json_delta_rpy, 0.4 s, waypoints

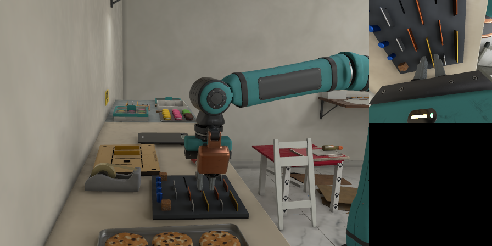R 559 -86 65, 0 -1 -100, -94 35 -1, 18. Base. Camera 999 682 404, -43 -88 -20, -90 43 3

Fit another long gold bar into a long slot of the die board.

{"arm": {"position": {"x": -0.4, "y": -0.2, "z": -33.2}, "rotation": {"roll": 0.2, "pitch": -0.1, "yaw": 0.3}}, "base": {"forward": -0.1, "left": 0.2, "turn_left": 0.0}}
